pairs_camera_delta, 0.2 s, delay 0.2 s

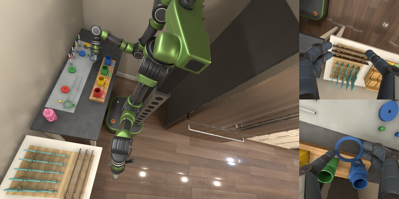R -470 -352 1192, -44 38 81, -23 -92 30, 55, tips 0 -37 145, 12 35 146, -12 35 146. L -190 352 769, -33 41 85, 9 91 -40, 70, tips 0 44 146, 12 -43 147, -12 -43 147. Base. Camera 2012, 33 -40 -85

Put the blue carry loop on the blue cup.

R: position x=+85 y=-30 z=+32 rotation rx=-12.3 ry=+18.7 rz=+23.7 grip=-15 thumb thumb_x=+0 thumb_y=+8 thumb_z=-1 index index_x=+0 index_y=-8 index_z=-1 middle middle_x=+0 middle_y=-7 middle_z=-1 | L: position x=+0 y=+0 z=+0 grip=+1 thumb thumb_x=+0 thumb_y=+0 thumb_z=+0 index index_x=+0 index_y=+0 index_z=+0 middle middle_x=+0 middle_y=+0 middle_z=+0 | base forward=+0 left=+0 turn_left=+0.0
